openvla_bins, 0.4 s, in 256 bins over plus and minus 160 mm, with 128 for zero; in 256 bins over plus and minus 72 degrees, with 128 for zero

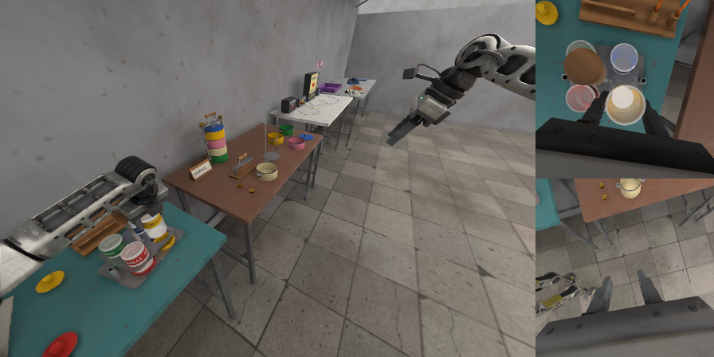R 357 -118 508, -32 58 74, 55 -53 65, 44. L -362 123 550, -31 65 69, 47 -52 71, 56. Base. Camera 557, 0 -80 -60

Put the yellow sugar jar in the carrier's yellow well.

128 128 128 128 128 128 101 128 136 134 128 128 128 118 128 128 128
